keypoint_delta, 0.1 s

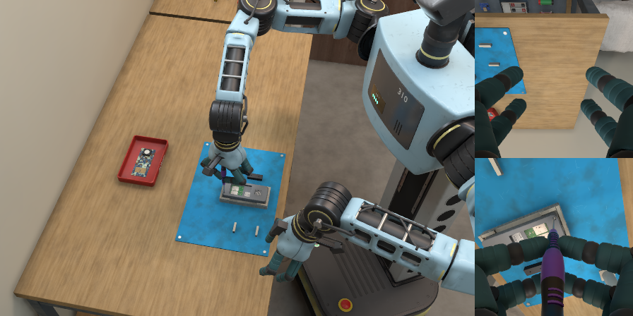R -23 1059 770, 0 100 0, -85 0 53, 3, tips 18 -10 107, 19 9 107, -19 5 109, -19 -5 109. L 78 957 497, -34 94 7, -19 0 -98, 58, tips 19 37 131, 19 -36 131, -19 -37 131, -19 36 131. Base. Camera 1135, 0 79 62, 100 0 0

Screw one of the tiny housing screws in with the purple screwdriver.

R507503491487499495515499505t500510492i500485487m500483483r500517483 L500500500499501495500501504t500500500i500500500m500500500r500500500
